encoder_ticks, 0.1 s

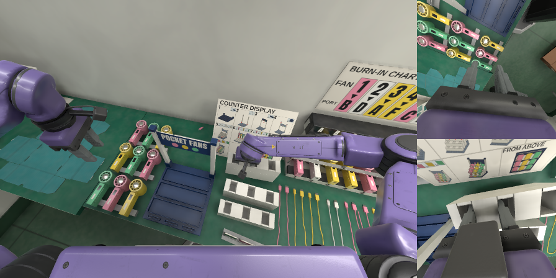R joints 89 46 67 117 39 82 -112, 455 -161 122, 23 -6 -97, -21 -98 1, 50. L joints 127 87 74 130 57 132 -94, 360 328 374, 0 0 -100, -100 0 0, 40. Torso joints 834. Base. Head 0 54. Camera 124 0 760, 58 0 -81, 0 -100 0
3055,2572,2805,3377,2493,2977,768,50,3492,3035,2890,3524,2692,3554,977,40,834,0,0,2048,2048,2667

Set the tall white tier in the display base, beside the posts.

3144,2582,2811,3443,2531,3091,693,40,3492,3037,2889,3526,2691,3552,977,40,836,0,0,2048,2048,2666
